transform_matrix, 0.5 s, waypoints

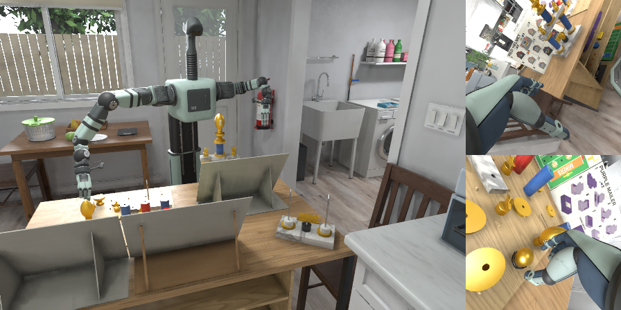R 292 -661 851, -2 -11 -99, 100 -10 -1, 32, tips 13 9 105, 13 70 105, 5 37 63, -8 34 56. L 217 400 1048, 1 1 -100, -77 64 0, 81, tips 13 10 103, 18 -89 104, 3 -90 105, -11 -90 102. Base. Camera 1649 -782 1507, -78 52 -34, 55 83 1
right matrix: 0.095 0.995 -0.020 0.292 0.989 -0.097 -0.111 -0.661 -0.113 -0.009 -0.994 0.851; gripper: 0.032; thumb: 0.013 0.009 0.105; index: 0.013 0.070 0.105; middle: 0.005 0.037 0.063; ring: -0.008 0.034 0.056
left matrix: -0.637 -0.771 0.005 0.217 -0.771 0.637 0.011 0.400 -0.012 0.003 -1.000 1.048; gripper: 0.081; thumb: 0.013 0.010 0.103; index: 0.018 -0.089 0.104; middle: 0.003 -0.090 0.105; ring: -0.011 -0.090 0.102
base: 0.000 0.000 0.000

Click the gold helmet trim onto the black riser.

right matrix: 0.095 0.995 -0.021 0.297 0.989 -0.097 -0.115 -0.654 -0.116 -0.010 -0.993 0.822; gripper: 0.023; thumb: 0.013 0.015 0.105; index: 0.013 0.063 0.105; middle: 0.005 0.036 0.062
left matrix: -0.637 -0.771 0.005 0.217 -0.771 0.637 0.011 0.399 -0.012 0.003 -1.000 1.048
